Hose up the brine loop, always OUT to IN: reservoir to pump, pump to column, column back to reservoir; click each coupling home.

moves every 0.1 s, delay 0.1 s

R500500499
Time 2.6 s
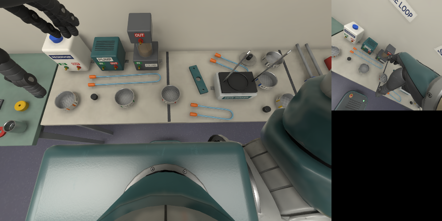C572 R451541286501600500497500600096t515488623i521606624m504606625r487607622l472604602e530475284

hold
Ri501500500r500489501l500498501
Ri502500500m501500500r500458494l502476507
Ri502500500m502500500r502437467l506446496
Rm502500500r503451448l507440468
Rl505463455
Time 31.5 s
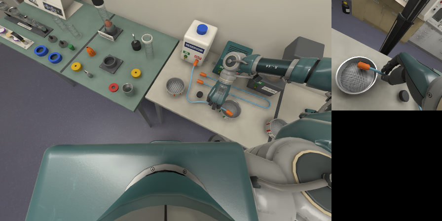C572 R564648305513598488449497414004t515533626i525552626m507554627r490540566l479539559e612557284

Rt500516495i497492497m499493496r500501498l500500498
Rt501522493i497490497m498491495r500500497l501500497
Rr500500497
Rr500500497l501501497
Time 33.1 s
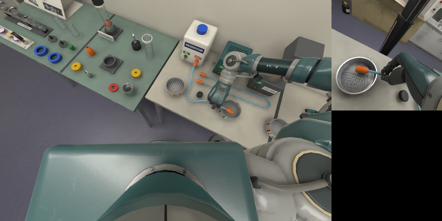C572 R564646305513598488449497414002t515533626i524549625m505552626r490543556l478542551e612557283

R490475491501505501500
R483481485501508502500
R476493479501512502500e506497488
R473507478501514502500e504501491
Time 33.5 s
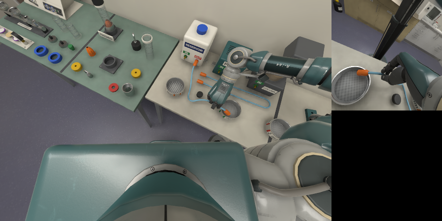C572 R559638300510599488442497419002t515533626i524549625m505552626r490543556l478542551e615554279

R475517480502513502500
R482524485501509502500
R490530491501505501500
R496529497
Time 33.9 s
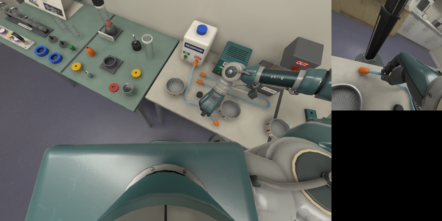C572 R550645294507599489430496429002t515533626i524549625m505552626r490543556l478542551e616557277

R499522499
R499513499
hold
hold
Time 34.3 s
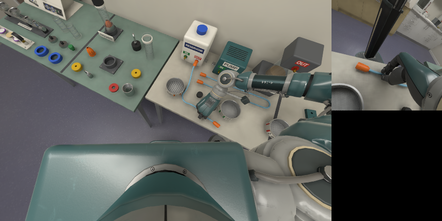C572 R549655293506599489429497430002t515533626i524549625m505551626r490543556l478542551e614561279

hold
hold
hold
hold
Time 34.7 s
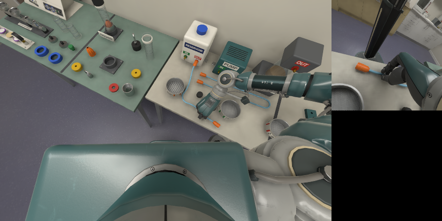C572 R550655293506599489429497430002t515533626i524549625m505551626r490543556l478542551e614561279

hold
Rt501515495i499499499m501498497r500499502l500499501
R500500499t500500498i501512501m501511499r500497503l501498503
Rt500489499i500522501m501520500r500498508l500499505
Rt500485499i500523500m500520500r500499505l501498507
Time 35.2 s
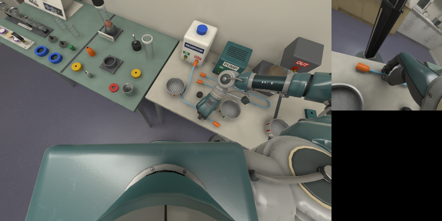C572 R550655293506599489429497430007t515534625i524555626m506558625r490541559l478540553e614561279

Ri499515499m500512500
Rt500495500r500500502
Ri500501499r500500502l500500501
Rr500500502
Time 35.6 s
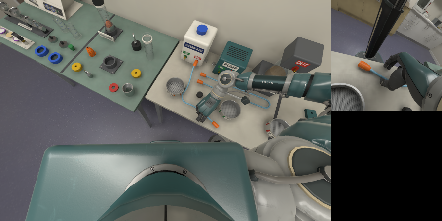C572 R550655293506599489429497430039t515520624i524574625m506574625r490540564l479539559e614561279

Rr500500502
hold
hold
hold
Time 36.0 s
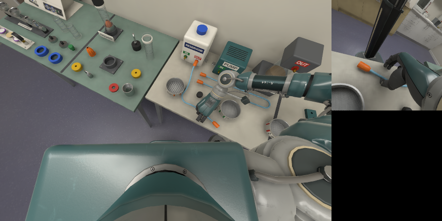C572 R550655293506599489429497430038t515520625i524573625m506574625r490540566l479539559e614561279

hold
R501499498
R506499495500498500500
R512500492500496500500
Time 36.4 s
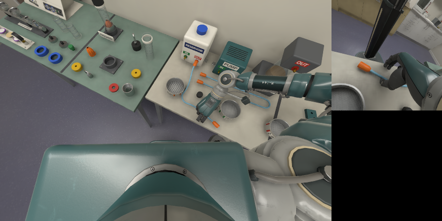C572 R550655292506599489429497430038t515520625i524573625m506574625r490540566l479539559e614561279

R516500490500495500500
R518499490500495500500
R518499489500496500500
R516500489500496499500
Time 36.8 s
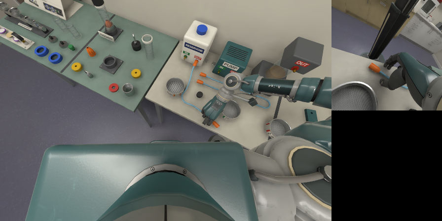C572 R558655289506599490434496425038t515520625i524573625m506574625r490540566l479539559e617559274

R514501489
R511501490
R506500493
hold
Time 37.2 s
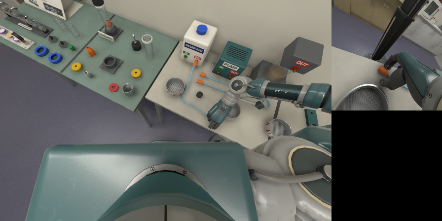C572 R564655285507599490436497423038t515520625i524573625m506574625r490540566l479539559e619558269

R499499499500500500500
hold
R499500499t500503500i500499501m500498500
R499500499500504500500t500506500i500496501m500495500
R498500499500509500500i500495500m500495500
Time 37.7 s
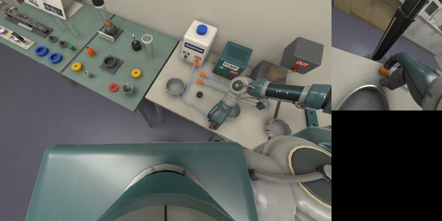C572 R564655284507599490436497423036t515522625i524573626m506573625r490540566l479539559e619558268

R497500499500510500500t500505500i500493500m500495500
R497501499500509500500t500505500i500493500m500495500
R498500499500505500500t500505500i500494500m500495500
R499500499500502500500t500505500i500493500m500495500
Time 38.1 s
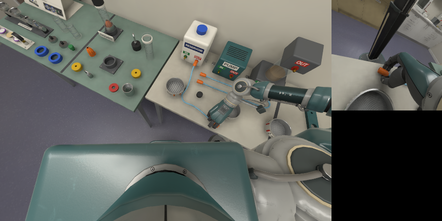C572 R563656284506599488426496433022t515529625i524565626m506566625r490540566l479539559e620558266

Rt500505500i500493500m500495500
Rt500500499i499498500m500495500
Rt500503499i499496499m500499500
Rt501511497i499493498m500497498r500500499l500501499
